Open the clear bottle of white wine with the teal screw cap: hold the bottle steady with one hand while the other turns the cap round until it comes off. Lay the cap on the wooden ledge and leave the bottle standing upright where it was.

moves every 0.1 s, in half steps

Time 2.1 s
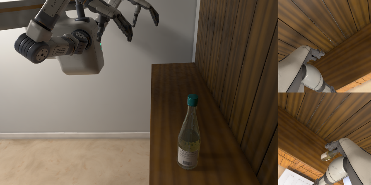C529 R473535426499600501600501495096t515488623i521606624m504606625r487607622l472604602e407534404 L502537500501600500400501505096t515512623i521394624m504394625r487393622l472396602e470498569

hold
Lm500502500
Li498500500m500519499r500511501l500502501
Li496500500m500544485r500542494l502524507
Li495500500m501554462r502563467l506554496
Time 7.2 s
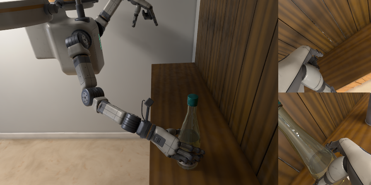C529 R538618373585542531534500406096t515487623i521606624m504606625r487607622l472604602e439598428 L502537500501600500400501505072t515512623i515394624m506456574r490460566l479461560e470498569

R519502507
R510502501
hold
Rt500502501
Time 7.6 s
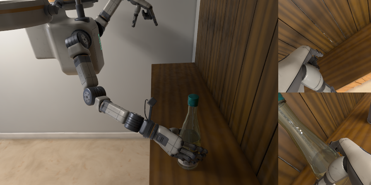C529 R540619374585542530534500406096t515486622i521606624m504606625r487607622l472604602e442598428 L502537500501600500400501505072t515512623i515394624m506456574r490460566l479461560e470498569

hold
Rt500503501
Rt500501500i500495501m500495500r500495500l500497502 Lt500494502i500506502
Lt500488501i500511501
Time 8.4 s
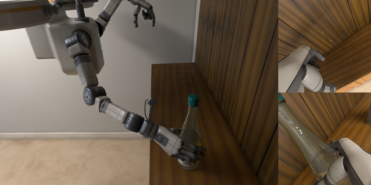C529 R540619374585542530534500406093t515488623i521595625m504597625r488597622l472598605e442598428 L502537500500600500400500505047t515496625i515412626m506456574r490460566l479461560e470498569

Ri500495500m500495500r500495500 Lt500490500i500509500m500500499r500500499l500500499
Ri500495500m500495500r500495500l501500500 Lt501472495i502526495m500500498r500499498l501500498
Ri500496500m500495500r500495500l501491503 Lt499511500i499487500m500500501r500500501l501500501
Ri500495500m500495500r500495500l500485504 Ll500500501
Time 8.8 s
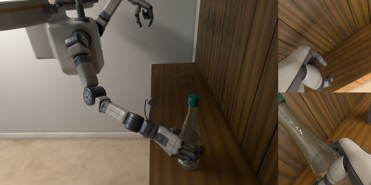C529 R540619374585542530534499406087t515488623i521589625m504591625r488591622l473592608e442598428 L502537500501600500400500505026t515482625i516424626m506456573r490460565l479461559e470498569

Ri500495500m500495500r500495500 Lm500500502
Ri500495500m500495500r500495500l500493501
Ri500495500m500495500r500495500l501500500
Ri500495500m500495500r500495500l500501500
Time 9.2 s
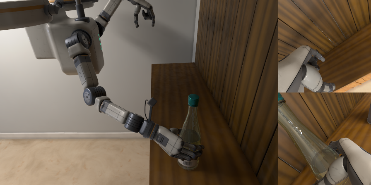C529 R540619373585542530534499406081t515488623i521583625m504585625r488586622l473584609e442598428 L502537500500600500400500505044t515494625i515413626m506456574r490460566l478461559e470498569

Ri500495500m500495500r499500500l500501500
Rt500505502i500499500m499500500
Rt500531504i500489499m500494499r500497500l500499500
Rt502553500i500478496m500488498r501494500l500498500
Rt503565491i499468492m501482496r501491499l500497500
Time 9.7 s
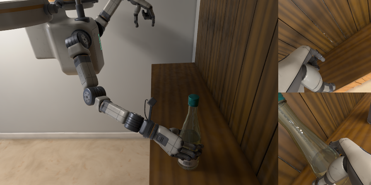C529 R540619374585542530534499406069t516499625i521582625m504585626r487586622l472585609e442598428 L502537500501600500400501505044t515494625i515413626m506456574r490460566l478461559e470498569

Rt503558490m501481495l500496501
Rl501495501
Rt501552490
Rr501490499l501497500 L502500501
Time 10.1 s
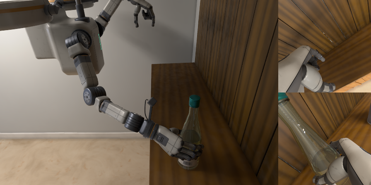C529 R540619374585543530534499406063t517505625i521582625m504585625r487586622l472584609e442598428 L502537500501600500400501505044t515494625i515413626m506456574r490460566l478461559e470498569

L508504501497502501500
R500498500 L516508502495504502500
R500490500t499552491l501495501 L530516506490506505500
R501478503 L541520510485508505500
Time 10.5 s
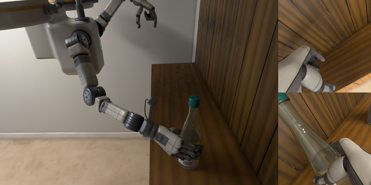C529 R540618374585543530534499406064t517505625i520582625m504585625r487586622l472584609e441598428 L506539501498600496400499507044t515494625i515413626m506456574r490460566l478461559e472501572

R500464519501494498500 L545524512483508507500
R496452541501488498500t501552490i500467492l502496500 L547524512483510507500
R494460566500484500500 L543524515481510506500
R491472584498478499500 L544526514480510508500
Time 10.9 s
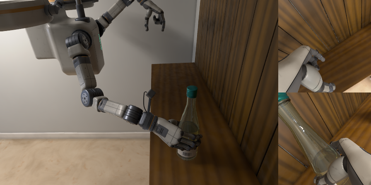C529 R539613382583542537541500409063t515505625i521582625m504585625r487587622l472585609e437600429 L516544502492598484401495515044t515494625i515413626m506456574r490460566l478461559e477510579

R493484591498476499500 L545526512480512508500
R496488590498476499500l502494501 L543526509478512507500
R495490592500474500500 L541528510478512507500
R493490591500474500500 L539526510480512508500
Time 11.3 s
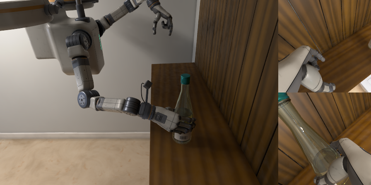C529 R538612403575542551557500418063t514505625i521582625m504585625r487587622l472585609e432605433 L526550504484594470404492525044t515494625i515413626m506456574r490460566l478461559e482520585

R493492591498476499500 L537526509480512510500
R495492592498476499500 L533526508478512509500e510540512
R496492590500476500500 L531526507478510507500
R495494592500474500500 L530526506478510507500
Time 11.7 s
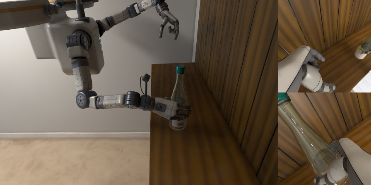C529 R537611424564542564570500429063t514505625i521582625m504585625r487587622l472584609e428607437 L534556505474587457407490535044t515494625i515413626m506456574r490460566l478461559e484530588

R493494591500476500500 L528524506478512507500
R495494592500476500500 L527524503478512507500
R495494592498476499500 L523524502480512510500
R495494592498476499500 L519524500480512510500
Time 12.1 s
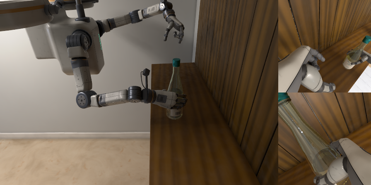C529 R535611444552542575582500443063t514505625i521582625m504585625r487587622l472584609e427609440 L539561505464577447411490545044t515494625i515413626m506456574r490460566l478461559e487540587

R493496591499476502500 L515524499478510507500
R495496592499474502500 L513522498478510507500
R496494590498476499500t503551491l502495501 L511522498480512508500
R496494590500476500500 L510522497480512510500
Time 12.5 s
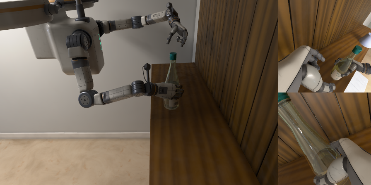C529 R534611465537542583591500459063t514505625i521582625m504585625r487587622l472585609e429610443 L543566504455565439417493555044t515494625i515413626m506456574r490460566l478461559e489548583

R496496590500476500500 L508522496480512510500
R497498586498478499500 L504520495480512508500
R496504583498478499500r501490499l501496501 L502520494478512507500
R496510571500480500500 L500520494480512508500
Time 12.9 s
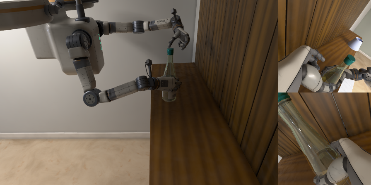C529 R533612485522542588597499476064t515505625i521582625m504585625r487587622l472585610e433611447 L544570503445552435423497563044t515494625i515413626m506456574r490460566l478461559e491555575

R496522545499488502500 L498518493483510507500
R497528520 L495516490485508505500
R497524503500498500500l502497500 L493512491492504504500
R498512499 L492508493
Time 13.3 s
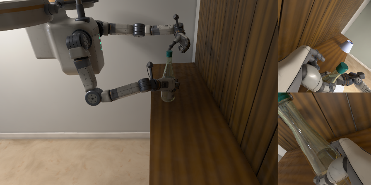C529 R532618492517542589598500482064t515505625i521582625m504585625r487587622l472585610e434612450 L543573501439542433426500568044t515494625i515413626m506456574r490460566l478461559e491558568

R499506497
hold
hold
hold
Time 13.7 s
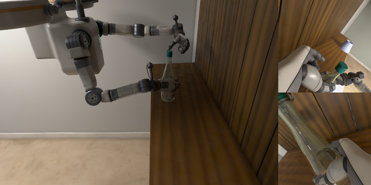C529 R532618492517542589598499482064t517505625i521582625m504585625r487587622l473584609e434611450 L542574501439542433426500568044t515494625i515413626m506456574r490460566l478461559e491559569

hold
L499500497
L494500487
L488500474
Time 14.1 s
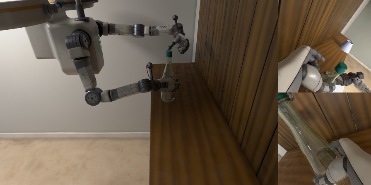C529 R532618491517542589598499482064t517505625i521582625m504585625r487587622l473584609e434612450 L541574499439542433426500568044t515494625i515413626m506456574r490460566l478461559e491559569

Rt500550491m501481496r500490500l501496501 L480500461
L472500454e497508514
L471500458
L474500465
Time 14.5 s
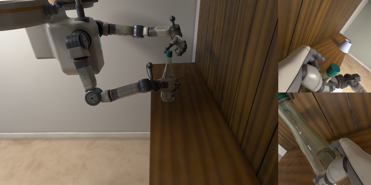C529 R532618491517542589598499482063t517505625i521582625m504585625r487586622l473584610e434611450 L536574490439542433426500568044t515494625i515413626m506456574r490460566l478461559e490561572

L482500479
L490500488
hold
Rt499550491l501497500
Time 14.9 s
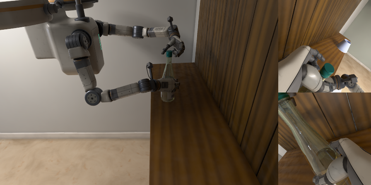C529 R532618491517542589598499482063t517505625i521582625m504585625r487586622l473584610e434611450 L533574487439542433426500568044t515494625i515413626m506456574r490460566l478461559e490562573

hold
hold
L501500498t500497500i500503500
L499500496
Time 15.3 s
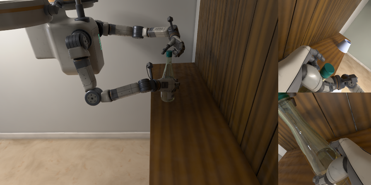C529 R532618491517542589598499482063t517505625i521582625m504585625r487586622l473584609e434611450 L533574487439542433426500568043t515493625i515414626m506456574r490460566l478461559e490562573

L498500495i500503500
L496500494t500498500i500504500
Lt500498500
L499500497t500498500i500504500
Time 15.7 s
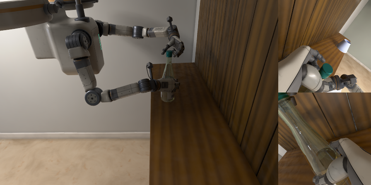C529 R532618491517542589598499482063t517505625i521582625m504585625r487586622l473584609e434611450 L532574486439542433426500568038t515490625i515418626m506456574r490460566l478461559e490562573

Rt498550490l501496501 Lt500497500i500505500
L501500498i500505500
Lt500497500i500505500
Lt500497500i500506500
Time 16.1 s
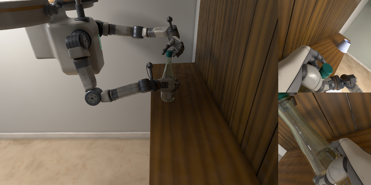C529 R532618491517542589598499482063t517505625i521582625m504585625r487586622l473584610e434611450 L532574486439542433426500568032t515487625i515424626m506456574r490460566l478461559e490562573

Lt501496500i500506500
Lt501496500i500506500
Lt500495500i500507500
Lt500495500i500507500
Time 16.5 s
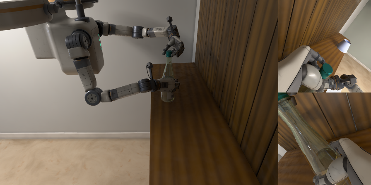C529 R532618491517542589598499482063t517505625i521582625m504585625r487586622l473584610e434611450 L532574486439542433426500568023t515482625i515431626m506456574r490460566l478461559e490562573

L501500498500496500500t500495500i500507500
L497500497500488500500t500494500
L495502496501478503500t500494499i500501499
L494502494502470501500t500494499
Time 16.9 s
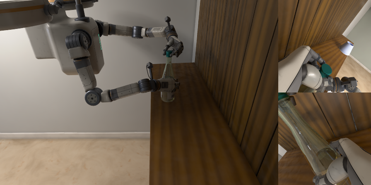C529 R532618491517542589598499482063t516505625i521582625m505585625r487586622l473584610e434611450 L532574485445542428421500561015t515477625i515437626m506456574r490460566l478461559e488563578

L493500491500466500500t501489497i502514496m500500499
L493500489500466500500t502472491i505531487m500500497r500500498l501500498e490468545
L495500490500466500500t504462484i508539479m500500497r500500497
L497500490500468500500t505457479i508538476m500500497r500500497l501500497
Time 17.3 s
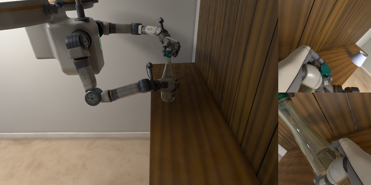C529 R532618491517542589598499482063t515504625i522581625m505584625r487586622l473584610e434612450 L531574483465543417408500538009t516474624i517445624m506455571r490460564l479461558e486557588

Re502498501 L499498491500472500500t506453475i508538474m500500497r500500497e502410507
L499498496500480500500t507450471i509540470m500500498r500500497l501500498e502410494
Re499502508 L493500495499490502500m500500498r500500497l500500498
L497498497499490502500t506453472r500500497l500500498
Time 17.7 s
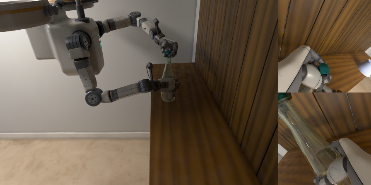C529 R532618491516542589598499483063t514504624i522581625m505584625r487587622l473585610e434612450 L530574482477542412403500525006t516470623i517446623m506451565r491460561l479461555e486542588

L506498500500484500500l500500498
R501508503499502504500 L509498503500478500500t507454473r500499497l500499498
L508498501502472501500
L508498501502464501500
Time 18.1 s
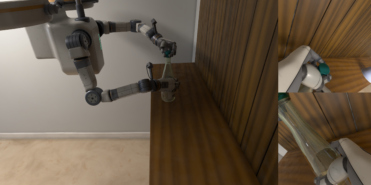C529 R532618491516542589598499483063t514504624i522581625m505584626r487587622l473585610e434612450 L531574482489543410401499512006t515470623i517446623m506451565r491460557l479460552e485556590

L508498501500458500500i509539471r499499499l500499499
Rt503551491i498469493r501491499l500497501 L508498501500456500500
L506498500500456500500
L506498500500456500500r500498499l500499499
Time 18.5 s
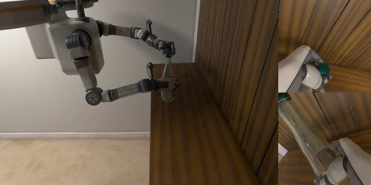C529 R532618491516542589599499483063t514504624i521581625m505585626r488587622l473585610e434612450 L532574482514542411401500484006t516470623i517446623m506451564r490459557l478459552e485567586

R500506500 L504498499502454501500e512520449
L504498499502450501500t507454473m500502500
L504498499502448501500
L502498501501448503500e511506423
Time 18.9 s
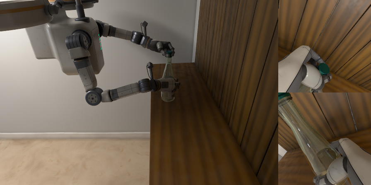C529 R532618491517542589598499482063t516504625i521581625m505584626r488586622l473584610e434612451 L534574483544542421412500452005t516470623i517447623m506452564r490457556l478458551e487571573

Rt502551491r500491499l501498500 L502498501499448502500
L502498501500448500500
L502498501501448503500e501492413
L500498500501450503500i509538473e501478415
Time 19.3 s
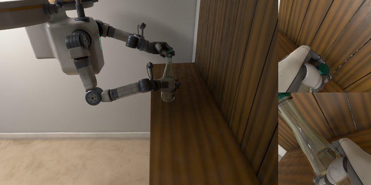C529 R532618491517542589598499482063t517505625i521582625m505584626r487586622l473584610e434612451 L536574484570542442436500423005t516470623i517447623m506452564r490457556l478458551e488571556

L500500500501454503500e498472427
L500500500501462503500e497468437
L501500498501472504500e503446456
L502500501501482504500e508432477
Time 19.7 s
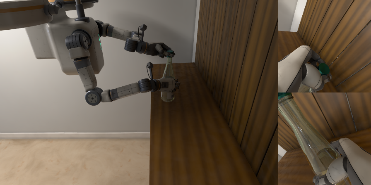C529 R532618491517542589598499482063t517505625i521582625m505584626r487586622l473584610e434612451 L536573484583542463459500409005t516470623i517447623m506452564r490457556l478458551e488563544

hold
hold
L500500500499498502500
Rt499551491
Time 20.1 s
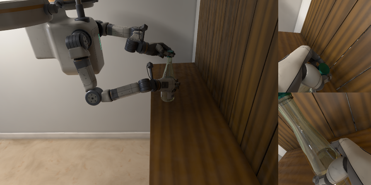C529 R532618491517542589598500482063t517505625i521582625m505584626r487586622l473584610e434612451 L536574485584542466462500407005t516470623i517447623m506452564r490457556l478458551e489558542

L498500499499500502500t505465484i506528483
L492500504499504502500t501489497i501509497m500500501
L485500507499510502500t500501500i500499500
L480500510499518502500t500503500i500497500
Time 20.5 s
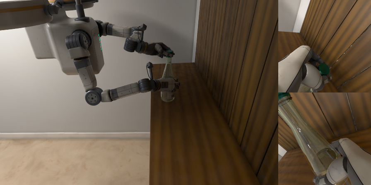C529 R532618492517542589598499482063t516505625i521581625m505584626r487586622l473584610e434612451 L535573485583542463459500409009t516472623i517444624m506451564r490457556l478458551e489558545

L481500510499524502500t500504500i500496500e508516550
L488500509502526505500t499515501i499482501m500502503r500501502l500501501e504524548
L498500506506532508500i498479500m500504505r500502506l501502505e503520552
L504500506512546513500t499508501i498480499m500502504r500501505l500502504
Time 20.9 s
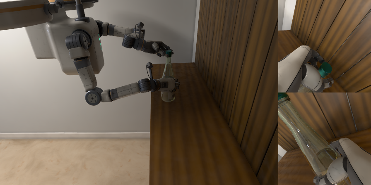C529 R532618492517542589598499482063t515505625i521582625m505585626r487587622l473585610e434612451 L532573486572546447441499419029t515484624i516426625m506454568r490458558l478459553e491562556

L506498506518562515500t500501500i499492500m500502506r500503504l501502506
L508496507520572516500i500501501r500502504e494474611
L509496505522578514500t500499500i500505501m500501504l501500504e487468602
L509496503526580511500e484462586
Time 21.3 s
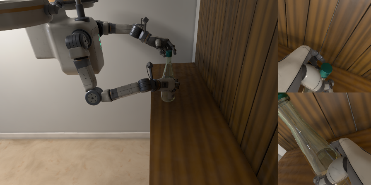C529 R532618492517543589598499482063t515505625i521582625m505584626r487586622l473585610e434612451 L532574487532562428409500459032t515485624i515420625m506456574r490461564l479461559e490557577

L510496501525578507500r500499501l500500501e487460555
Re500502500 L511496498525572502500r500499501
L512496496522566499500r500499501
L510496495522566497500
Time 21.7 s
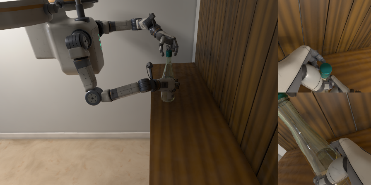C529 R532618492517543589598499482063t516504625i521582625m505584626r487586622l473585610e434612451 L532574487492575435401500512031t515485624i515422625m506456574r490460565l479461560e488550585

R501504496 L508494494522566493500
L506498494521568488500
L503498492522572487500
L501500490521574484500
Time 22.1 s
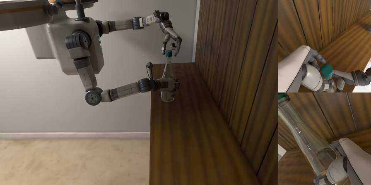C529 R532618492517543589598499482063t516504625i521582625m505584626r487586622l473585610e434612451 L533573487469586459420500559031t515485624i515422625m506456574r490460566l479461560e491548576

Rm500482497e499500502 L501500490517572481500e511482423
L503500492514566479500e505476425
L501500496509550482500
L501502498504530489500
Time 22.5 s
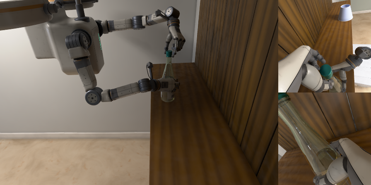C529 R532618491517543589598499482063t516504625i521582625m504584626r487586622l473585610e434612451 L532573486467593484456500590031t515485624i515422625m506456574r490460566l479461560e492544560

L504500501502512494500
hold
L503502499
hold
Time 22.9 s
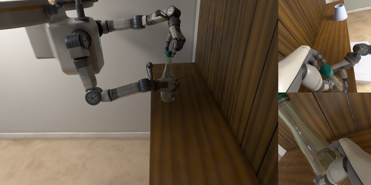C529 R532618491517543589598499482063t516504625i521582625m504584626r487586622l473585610e434612451 L533573487469594486461500592031t515485624i515422625m506456574r490460566l479461560e492544558

Lt500495500i500505500
hold
Li500505500
Lt500496500i500505500
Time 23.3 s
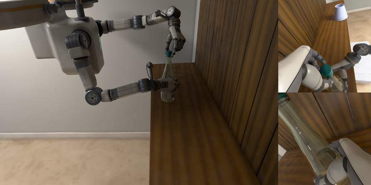C529 R532618491517543589598499482063t516504625i521582625m504584626r487586622l473585610e434612451 L533573487469594486461500592024t515481624i515426625m506456574r490460566l479461560e492544558

Li500505500
Lt500496500i500506500
Lt500501500i500506500
Li500506500
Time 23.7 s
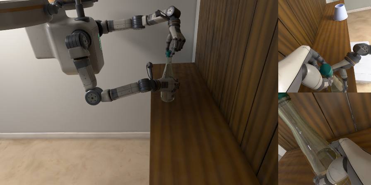C529 R532618491517543589598499482063t516504625i521582625m504584626r487586622l473585610e434612451 L533573487469594486461500592019t515478624i515432626m506456574r490460566l479461560e492544559

Lt500499500i500502500
Lt500492499i500505499m500500499l500500499
Lt500486497i501509497m500500497r500500497l501500497
Lt501483497i502513496
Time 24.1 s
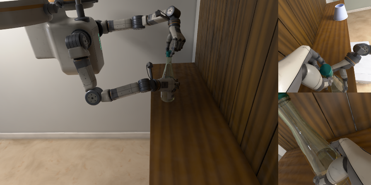C529 R532618491517543589598499482063t516504625i521582625m504584626r487586622l473585610e434612451 L533573487469594486461500592017t515478624i515434626m506456573r490460565l479461558e492544558

L502500501502498501500t501485497i502513496m500500497r500500497l501499497
L503500503502488501500t501484497i502515496m500500497r500500497l501500497
L503500503500470500500m500500497r500500497l500500498
L501500504500448500500m500500497r500500497l500500498
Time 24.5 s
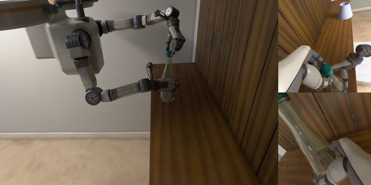C529 R532618491517543589598500482063t516504625i521582625m504584626r487586622l473585610e434612451 L533573487470594483451500587016t515477624i515434626m506456569r490460561l479461555e492544563

L498500506502432501500
L499500504499424502500m500500497r500499497l500499498e489464555
L497500501499424502500
Ri500468493l499498500 L496500501499422502500m500500497l500499498
